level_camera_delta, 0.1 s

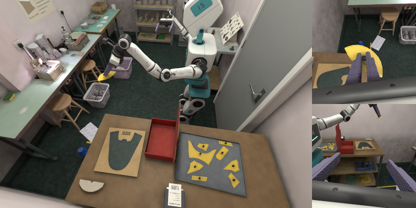R 55 651 1409, -29 23 -93, -94 10 32, 128. L -329 582 713, -62 79 -2, -2 0 100, 12. Base. Camera 1078, -1 79 62, 100 2 0

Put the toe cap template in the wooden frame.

R499500499500500500500 L500500499500500500488 B501500497
